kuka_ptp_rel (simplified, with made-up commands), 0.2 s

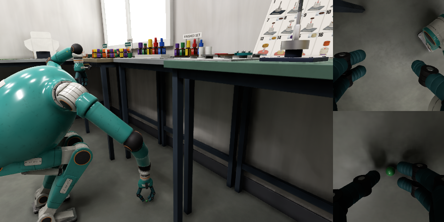R joints 81 49 -87 67 60 -40 74, 487 -252 27, 0 0 -100, 95 -32 0, 22, tips 0 -20 145, 12 19 147, -12 19 146. L joints 110 120 -11 142 -37 104 -61, 317 279 691, 0 1 -100, -64 -77 -1, 60, tips 0 40 146, 12 -37 147, -12 -38 147. Torso joints 31. Base. Camera -2 -1170 883, 56 78 -28, 81 -58 -2

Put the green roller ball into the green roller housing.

R: PTP_REL {A1 -0.38, A2 -1.32, A3 0.13, A4 -2.36, A5 0.63, A6 0.72, A7 -1.26}
R: GRIP(21.5)
L: GRIP(60.2)
